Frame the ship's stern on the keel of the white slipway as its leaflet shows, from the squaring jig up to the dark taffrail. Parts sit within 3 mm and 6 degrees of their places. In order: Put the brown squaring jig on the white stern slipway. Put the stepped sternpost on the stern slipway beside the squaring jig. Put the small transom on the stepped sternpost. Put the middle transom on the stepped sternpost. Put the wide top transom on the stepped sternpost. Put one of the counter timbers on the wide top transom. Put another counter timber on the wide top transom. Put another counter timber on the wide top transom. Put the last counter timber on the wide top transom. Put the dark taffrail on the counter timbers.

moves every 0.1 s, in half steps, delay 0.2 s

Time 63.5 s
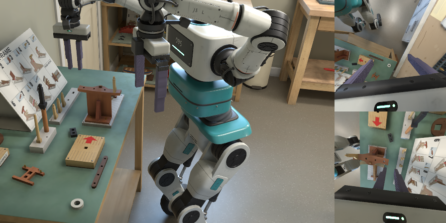C532 R416665584501600500401501510028e444604653 L495623466500600500541500409128e568574470

R444586515
R461570511
R480552504
R494530499
R500512498
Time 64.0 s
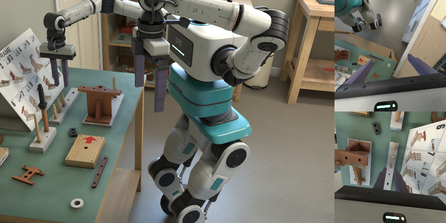C532 R401688589501600500401501510028e441616652 L495623466500600500541500409128e568574470

hold
hold
hold
R500522500
R500542500
R500552500e497514495
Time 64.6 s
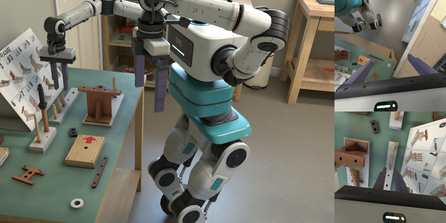C532 R401690588500600500401500510028e440618652 L495623466500600500541500409128e568574470

R500546498
R500536500
R500524502500500500472
R500512500
hold
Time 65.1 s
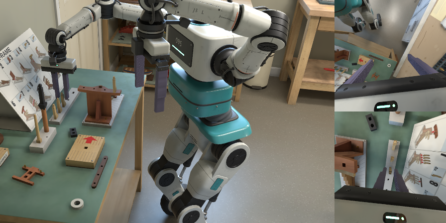C532 R401701588500600500401500510028e440621652 L495623466500600500541500409128e568575470

hold
hold
hold
R500496500
R500474500
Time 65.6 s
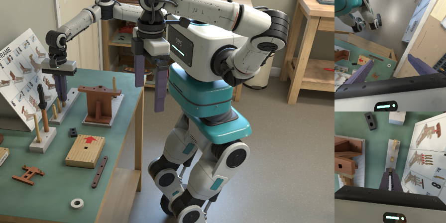C532 R401702588500600500401500510008e440622652 L495623466500600500541500409128e568575470

R502450500
R507424496
R521408493
R544398486
R567398477
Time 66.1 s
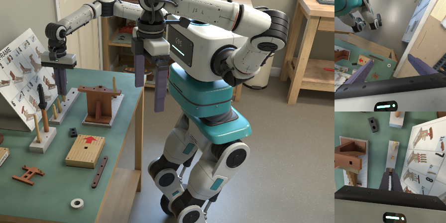C532 R402690588500600499401500510008e441615653 L495623466500600500541500409128e568574470

R586404470
R599418465e513450493
R611444463
R620470461
R614494462
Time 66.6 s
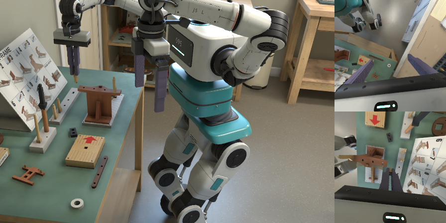C532 R424665580499600500401499510008e444603653 L495623466500600500541500409128e568574470

R599510465
R563524478
R526532490
R505524497
R500510500
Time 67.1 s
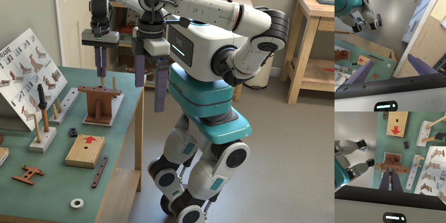C532 R448666573499600500401499510008e444601647 L495623465500600500541500409128e568574470

hold
hold
hold
R498504498500502500500
R500510498
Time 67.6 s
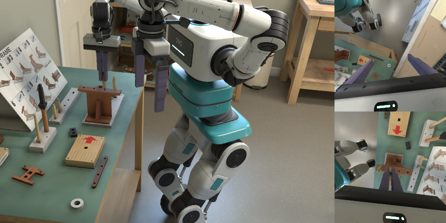C532 R448668572500600500401500510008e444602648 L495623466500600500541500409128e568575470

R500512500
R500510500
R500510500
R500512500
R500510500
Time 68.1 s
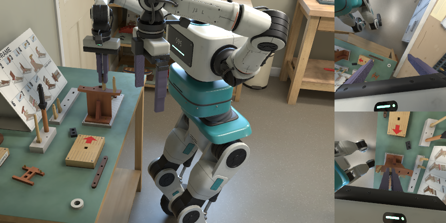C532 R448670572500600500401500511008e443603647 L495623466500600500541500409128e568575470

R500508500
R500506500
hold
hold
R500500500
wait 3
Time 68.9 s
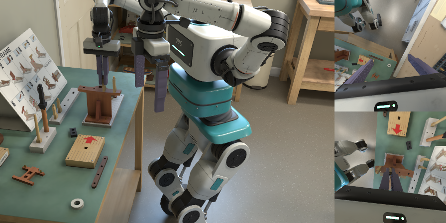C532 R448672572500600500401500511008e443604647 L495623466500600500541500409128e568575470

R500500500500500500516
hold
hold
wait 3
R500494500
R500476500
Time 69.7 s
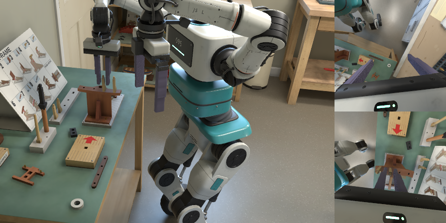C532 R448672572500600500401500511024e443604647 L495623466500600500541500409128e568575470

R498454500
R496432499
R480426502502500500503
R446442504
R415474507500500500504
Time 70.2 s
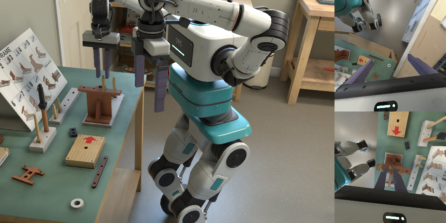C532 R447663572500600500401500511024e444600648 L495623466500600500541500409128e568575470

R397514509
R395546509e488526494
R405572507e488532492
R413584507
R415590507
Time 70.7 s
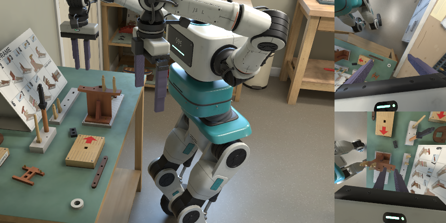C532 R423661574501600500401501511028e442604646 L495623466500600500541500409128e568574470

R421588505
R431580505
R448566504
R472550502
R490532500
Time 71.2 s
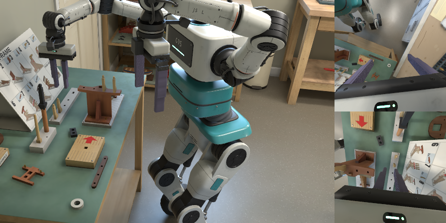C532 R404682576501600500401501511028e440614642 L495623466500600500541500409128e568575470

R498516500
hold
hold
hold
R500520498
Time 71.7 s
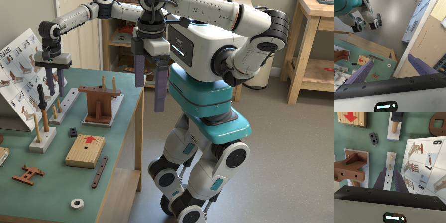C532 R400689577500600500401500511028e439617641 L495623466500600500541500409128e568575470

R500542498
R500552500
R500546500
R500536500
R500524500500498500472
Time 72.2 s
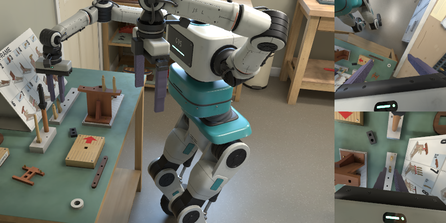C532 R400698576500600500401500511028e438621640 L495623466500600500541500409128e568575470

R500512498
hold
hold
hold
hold
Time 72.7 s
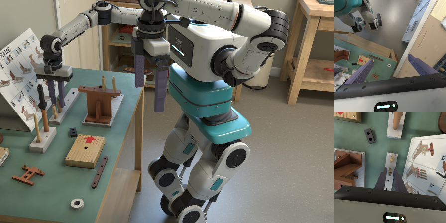C532 R400702576500600500401500510008e438624640 L495623466500600500541500409128e568575470

R500496502
R500480502
R502458500
R504434499
R510418500
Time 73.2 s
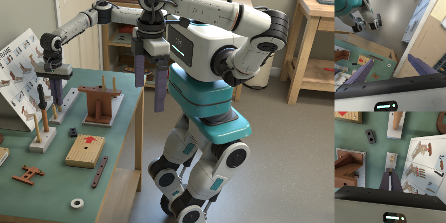C532 R400699576500600500401500510008e438623640 L495623466500600500541500409128e568575470

R528412498e508452510
R547410498
R565408496
R576412493
R591430494
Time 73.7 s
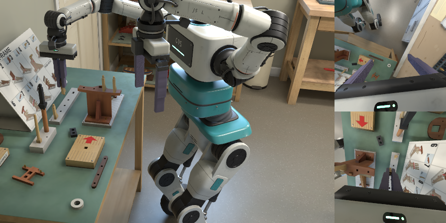C532 R410674575499600500401499510008e441609644 L495623466500600500541500409128e568575470

R603454493500502498500
R599484492
R583506494e505486505
R550522495502500498500e500496502
R520528498
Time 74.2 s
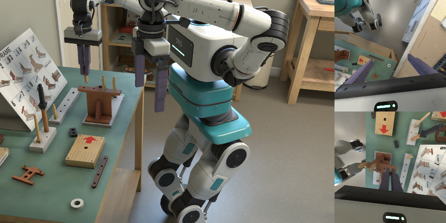C532 R434664574499600500401499511008e443602648 L495623466500600500541500409128e568575470

R504522499
R500508500
hold
hold
R500502500
R500506500
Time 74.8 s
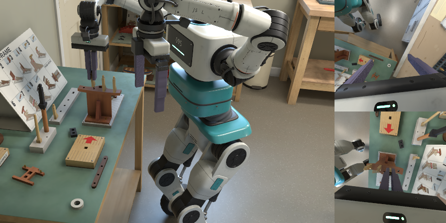C532 R437668574500600500401500511008e443604648 L495623466500600500541500409128e568574470

R500510500
R500512498
R500512498
R500510500
R500510500498500500500
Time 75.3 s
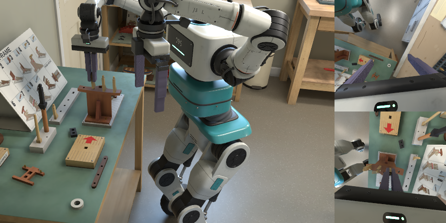C532 R437670573500600500401500511008e443604648 L495623466500600500541500409128e568574470

R500510500
R500508500
hold
hold
R500500500
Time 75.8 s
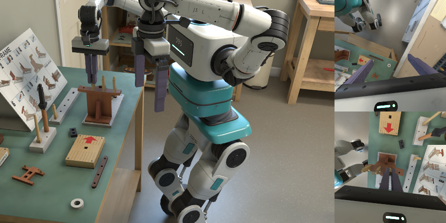C532 R437672573500600500401500511008e442606648 L495623466500600500541500409128e568574470

hold
hold
hold
R500500500500500500516
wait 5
R500494500
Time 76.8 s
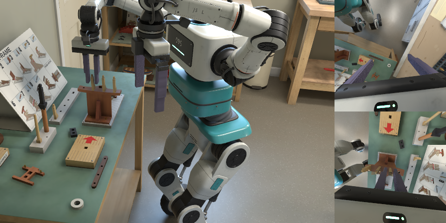C532 R437672573500600500401500511024e442606649 L495623466500600500541500409128e568574470

R500474500
R500450500
R498428500
R485434497
R454474488
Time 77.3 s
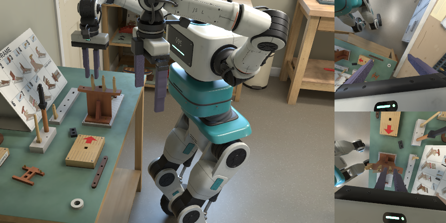C532 R437664573500600500401500511024e443603649 L495623466500600500541500409128e568574470

R424520482502500500503
R409556479
R407574478
R404582476
R409580477e491536451
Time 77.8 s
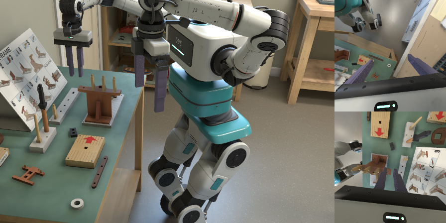C532 R420665569501600500401501511027e442604642 L495623466500600500541500409128e568574470

R420572481
R437560485
R463548492498498502500
R485534495
hold
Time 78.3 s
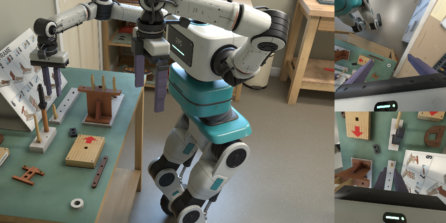C532 R400684565501600501401501511027e439615629 L495623466500600500541500409128e568574470

hold
R500500500
hold
R500508500
R500528500
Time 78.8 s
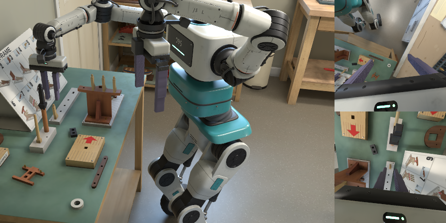C532 R399687564500600500401500510027e439617628 L495623466500600500541500409128e568574470

R500546500
R498550500
R500544500
R500534500
R500522500500502500473
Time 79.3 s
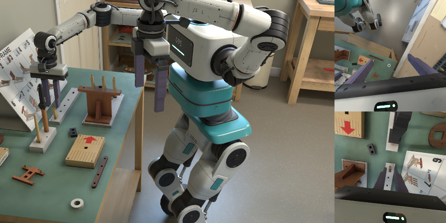C532 R399698564500600500401500510027e439622627 L495623466500600500541500409128e568574470

hold
hold
hold
hold
hold
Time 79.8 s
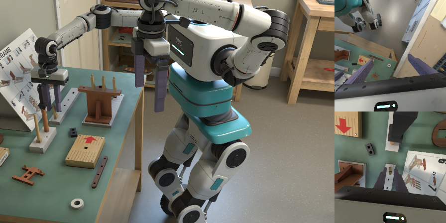C532 R399700564500600500401500511023e439623627 L495623466500600500541500409128e568574470

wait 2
R500492500
R500468500
R502442500
R507420503
R520408508
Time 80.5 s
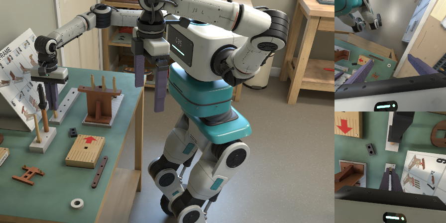C532 R399696564500600500401500511008e439620628 L495623466500600500541500409128e568574470

R547404518
R572408529
R588410534
R590424535e517452556
R581452531e515466548
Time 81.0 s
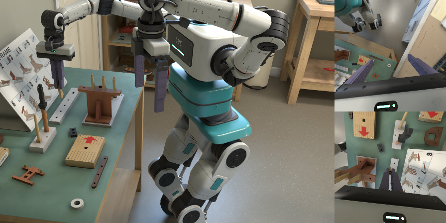C532 R410671569499600499401499511008e441607640 L495623466500600500541500409128e568574470

R563484525e508488535
R534514513502502498500
R511528502
R502520500
hold
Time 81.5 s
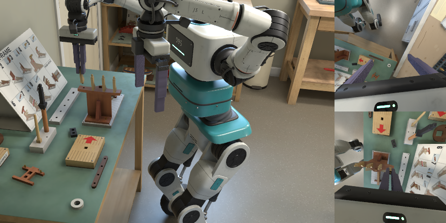C532 R426663575499600500401499512008e443603648 L495623466500600500541500409128e568574470

R500500500
hold
hold
hold
R500504500500498500500
R500508498
